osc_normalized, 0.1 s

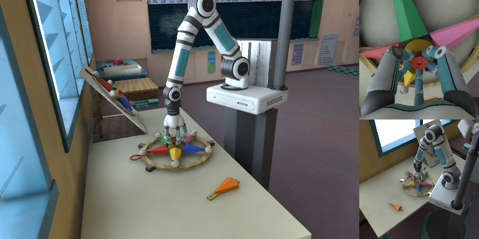R 419 -81 63, 0 0 -100, -28 96 0, 32, tips 0 -24 146, 23 -8 146, 15 20 146, -13 18 146, -22 -7 146. Base. Camera 1074 771 610, -58 -72 -37, -76 64 -5

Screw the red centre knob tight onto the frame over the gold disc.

[0.000, 0.000, 0.000, 0.001, -0.002, -0.316, 0.79, 0.000, 0.000, 0.000, 0.000, 0.000, 0.000, 0.000, 0.000, 0.000, 0.000, 0.000, 0.000, 0.000, 0.000, 0.000, 0.000, 0.000, 0.000]
